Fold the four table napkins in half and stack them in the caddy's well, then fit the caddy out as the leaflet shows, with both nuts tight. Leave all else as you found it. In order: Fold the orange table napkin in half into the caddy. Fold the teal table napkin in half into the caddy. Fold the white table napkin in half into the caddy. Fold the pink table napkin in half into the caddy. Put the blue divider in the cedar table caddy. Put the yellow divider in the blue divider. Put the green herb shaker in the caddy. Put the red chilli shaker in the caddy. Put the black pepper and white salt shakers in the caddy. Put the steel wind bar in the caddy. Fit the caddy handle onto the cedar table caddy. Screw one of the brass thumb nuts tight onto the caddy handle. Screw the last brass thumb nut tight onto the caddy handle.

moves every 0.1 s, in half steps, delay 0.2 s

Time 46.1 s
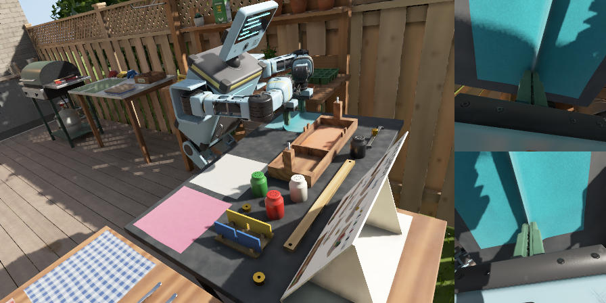C528 R552652582500600500579500438002e517598514 L579650615500600500422500562002e597595691

R501456498 L500456500
R500450500 L500450500
R498446499 L500446500
R498446499 L500444500
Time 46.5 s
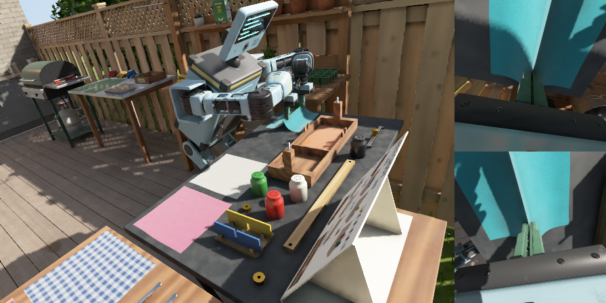C528 R552643582500600500579500438002e517593514 L579642616499600501422499562002e597592691

R501446498 L501446498
R500446494 L500448494
R497450487498500499500e492464492 L499450487499500498500
R496454476497500497500e482444483 L499454475497500495500e509472474
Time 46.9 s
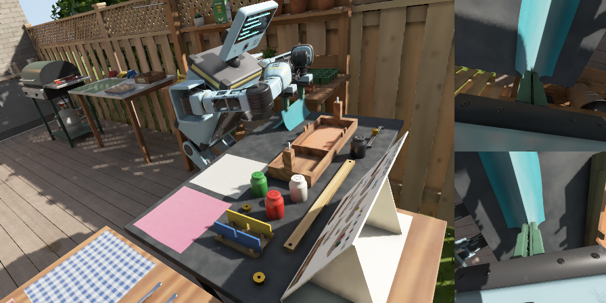C528 R552631582500600499579500438002e517587514 L579630615499600501422499562002e598588689

R495456465495500495500e474444474 L497456464497500495500
R494458455496500493500e470458467 L496458453495500495500
R494462447495500495500 L495462449494500492500
R494460445493500494500e467466468 L494462447494500492500
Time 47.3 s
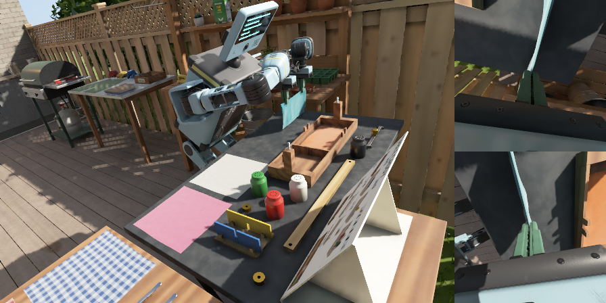C528 R551621576503600497578496438002e512577510 L578620610502600499422503562002e600582681

R494462447493500494500e460450471 L494462447494500492500
R494464447494500492500e457456468 L496464445494500492500
R496470445494500492500 L499470444494500492500
R502480440492502492500 L502480440494500492500
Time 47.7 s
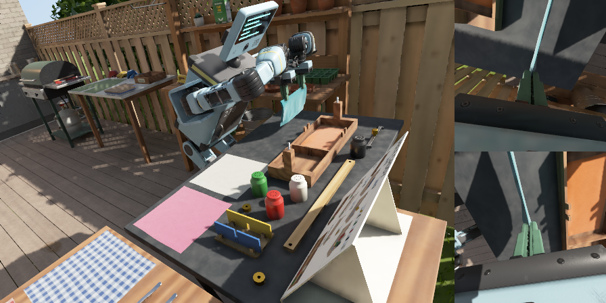C528 R550614566508600494578490438002e506570504 L577613599507600495422509562002e602578671

R505486437492500492500 L506488439492500492500
R505492435492500492500 L509494438492500490500
R507496436492500492500 L509498436492500490500
R507500436492500492500 L510500434492500490500
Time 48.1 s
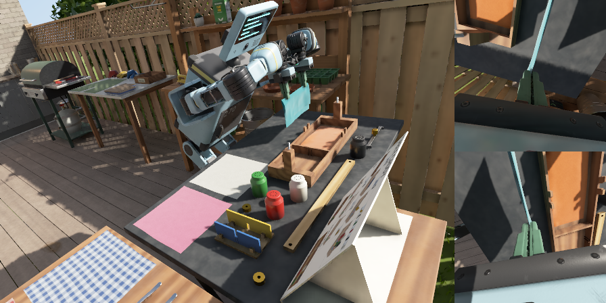C528 R551608552515598488577481439002e497567496 L577607585513599489423517561002e603573657

R507500436492500492500 L509500436492500492500e496490453
R507498436492500492500 L509500438494500492500e495488457
R509498436494500492500 L511498437492500490500
R513500437494500492500 L514500440492500490500
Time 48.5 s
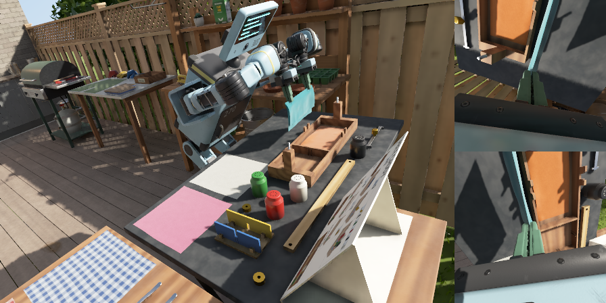C528 R552608538521596483576473441002e489569490 L579607571520597484424525560002e602571646

R518500441492502490500 L520502443492500490500
R527500447492502490500e482502489 L529502448492500490500
R533500453492500492500e491498495 L537502454494500492500
R543500458492500492500 L546504459494500492500
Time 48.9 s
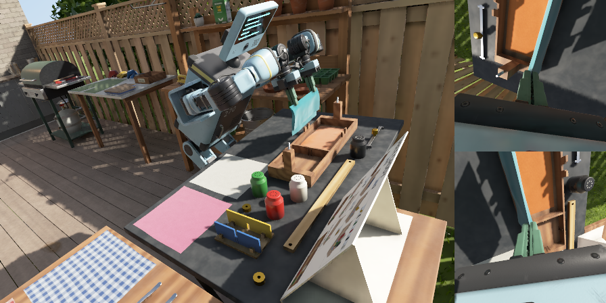C528 R555608525527594478573465442002e484571485 L582607558526594479426533559002e601571637

R548502459494500492500 L550504462494500490500
R550504460494500492500 L552504462494500490500
R550502462494500492500 L554504463492500492500
R550500462492500492500 L554504463492500492500e498502491
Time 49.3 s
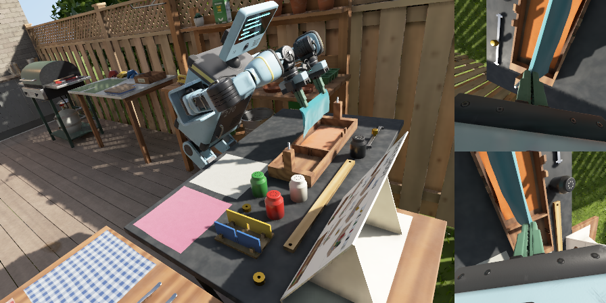C528 R565609516532591474572459444002e485572486 L591607549532592475428540557002e600573633

R550502462492500492500 L553504465494500490500
R550502462494500492500 L553502465494500490500
R550502460494500492500 L554504463494500490500
R550502460492500490500 L554504463494500490500
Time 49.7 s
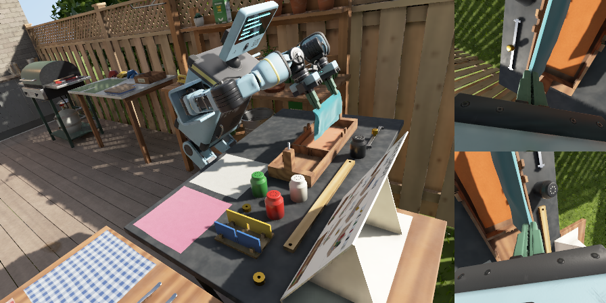C528 R575609507537588470569452446002e489574487 L601608540537588471431547555002e600574630

R548502461492500490500 L551504464494500492500
R544502466494500492500 L548504468494500492500
R539500471495502495500 L542504474494500492500
R529500479495502495500 L529502483
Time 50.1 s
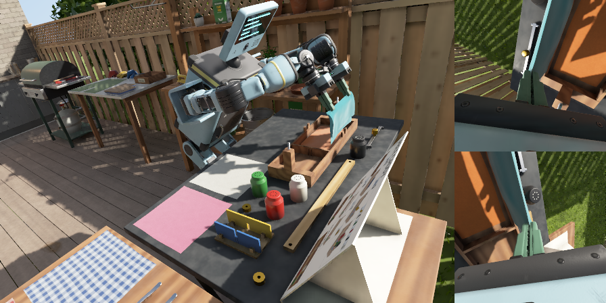C528 R586609499543584466566445448002e492576489 L612608532541585467434553553002e599576625

R516500486 L522500489497500495500
R506500493
L506502502
hold
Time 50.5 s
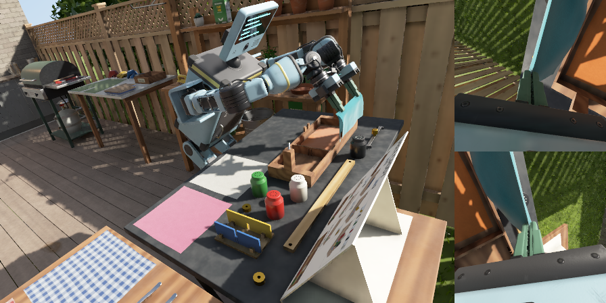C528 R591610495545582464564442449002e494577490 L617608528544582464436557552002e599577624

R500500500
R500500500500500500500
R500502500 L503504503
R500506500 L503506503
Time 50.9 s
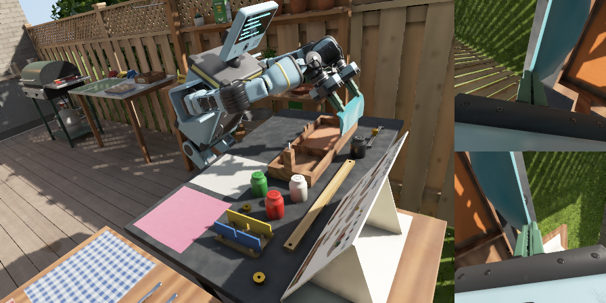C528 R591610495545582464564442450002e494577490 L617608528544582464436557552002e599577624

R500512500 L503512503e501498504
R500520500 L503520503500498500500
R500526500 L503528505
R500530500 L505534505
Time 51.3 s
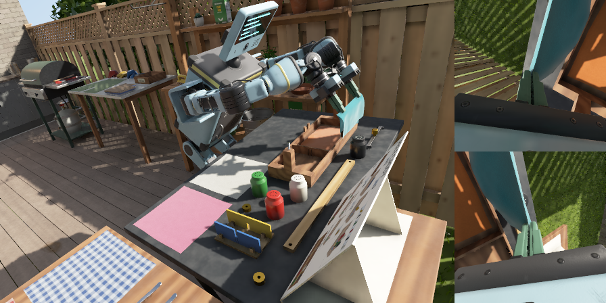C528 R591611495545582464564442450002e494578490 L617610528544582464436557552002e599577624

R498532501 L505536505
R495532503502502499500 L500534506
R493530504 L495530511
R487526509500500500500 L489528516
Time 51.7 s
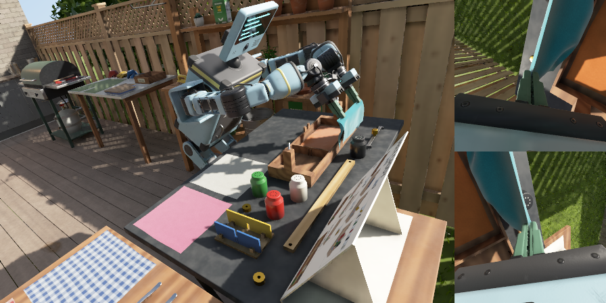C528 R591618495545582464564442450002e494582489 L617617528544582464436557551002e600581625

R481524516 L487526519
R476522518e486502490 L482522520
R474520518 L480520521
R474518518 L479520523
